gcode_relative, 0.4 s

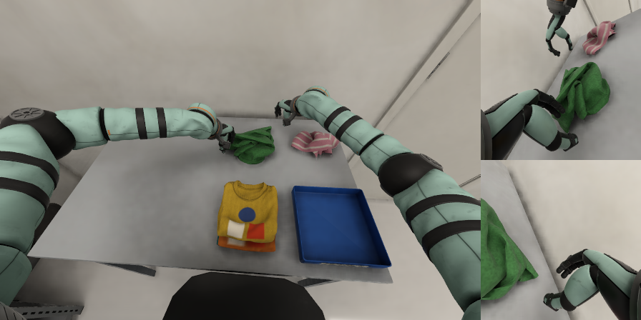R 722 -107 96, 21 1 -98, 87 46 19, 39, tips 13 14 104, 18 65 105, 4 66 105. L 573 93 87, 0 0 -100, -92 38 0, 40, tips 12 -13 104, 17 -65 105, 3 -66 105. Base. Camera 142 7 560, 61 6 -79, 8 -100 -1

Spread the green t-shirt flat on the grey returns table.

T1 G91 G1 X6.2 Y11.7 Z-1.6 A0.1 B-1.3 C-0.7 S34.3
T1 M100 (thumb) -0.1 3.4 0.1
T1 M100 (index) 0.0 -2.5 0.0
T1 M100 (middle) 0.0 -1.2 -0.4
T2 G91 G1 X20.9 Y5.5 Z-1.7 A0.0 B0.1 C5.4 S40.0
